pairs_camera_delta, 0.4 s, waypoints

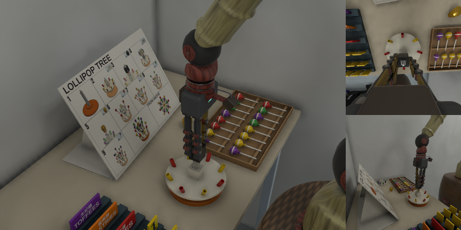R 62 79 983, 0 80 60, 53 -51 68, 31. Base. Camera 788, 0 -81 -59

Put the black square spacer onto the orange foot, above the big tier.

position x=+0 y=+28 z=+20 rotation rx=-0.2 ry=-0.6 rz=-0.1 grip=-6
